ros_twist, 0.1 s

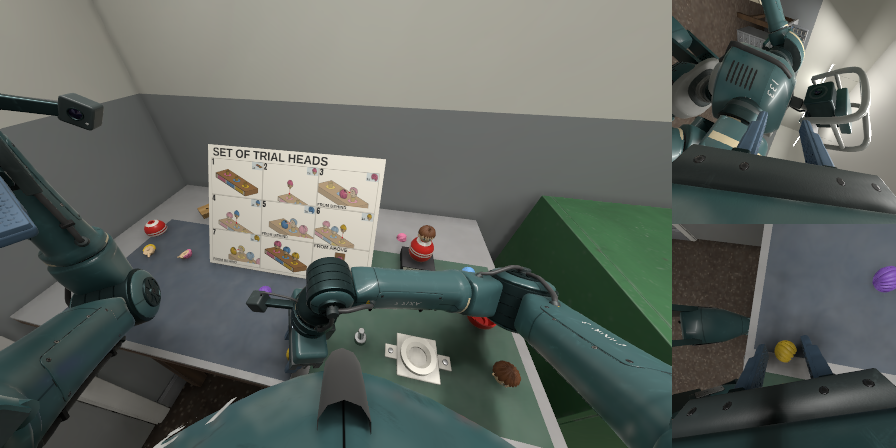R 271 90 19, -7 36 -93, 98 20 0, 46. L 203 188 417, -56 -82 -16, -1 -19 98, 46. Base. Camera 113 2 474, 75 2 -66, 2 -100 0

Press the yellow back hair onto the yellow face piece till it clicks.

right_twist: {linear: {x: 0.000, y: 0.000, z: 0.000}, angular: {x: 0.00, y: 0.00, z: 0.00}}
right_gripper: {position: 0.043}
left_twist: {linear: {x: 0.000, y: 0.000, z: 0.000}, angular: {x: 0.00, y: 0.00, z: 0.00}}
left_gripper: {position: 0.046}
cmd_vel: {linear: {x: 0.000, y: 0.000}, angular: {z: 0.00}}
